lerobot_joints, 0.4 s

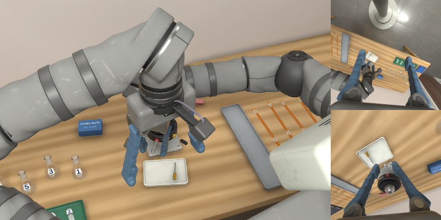R joints 80 7 -90 76 -143 109 -102, 574 18 77, 11 -10 -99, 69 73 0, 40. L joints 109 36 -72 127 -106 130 -129, 321 114 371, 0 0 -100, -2 100 0, 124. Camera -95 320 970, 62 -32 -71, -48 -88 -2
{"right_j1.pos": 79.5, "right_j2.pos": 7.2, "right_j3.pos": -89.7, "right_j4.pos": 76.2, "right_j5.pos": -143.0, "right_j6.pos": 109.2, "right_j7.pos": -102.2, "right_grip.pos": 33, "left_j1.pos": 109.3, "left_j2.pos": 36.4, "left_j3.pos": -71.5, "left_j4.pos": 126.8, "left_j5.pos": -105.5, "left_j6.pos": 129.6, "left_j7.pos": -128.7, "left_grip.pos": 100}

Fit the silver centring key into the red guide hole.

{"right_j1.pos": 83.8, "right_j2.pos": 6.9, "right_j3.pos": -89.3, "right_j4.pos": 79.1, "right_j5.pos": -141.0, "right_j6.pos": 113.0, "right_j7.pos": -101.7, "right_grip.pos": 33, "left_j1.pos": 109.3, "left_j2.pos": 36.5, "left_j3.pos": -71.5, "left_j4.pos": 126.8, "left_j5.pos": -105.5, "left_j6.pos": 129.6, "left_j7.pos": -128.7, "left_grip.pos": 100}
